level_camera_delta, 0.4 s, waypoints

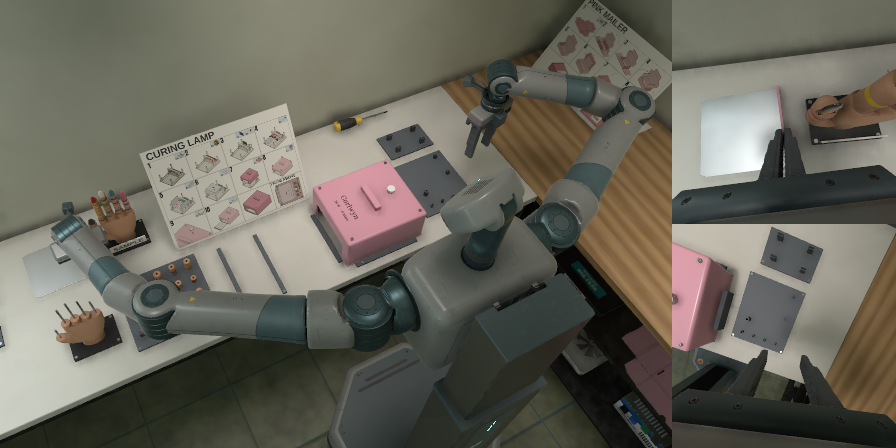R 457 1277 1159, 0 100 0, 76 0 65, 60. L -622 1444 869, -19 93 32, 87 0 50, 4. Base. Camera 1464, 3 82 57, 100 -4 0

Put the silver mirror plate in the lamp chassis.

R500500500 L568402423501501500496 B500500500
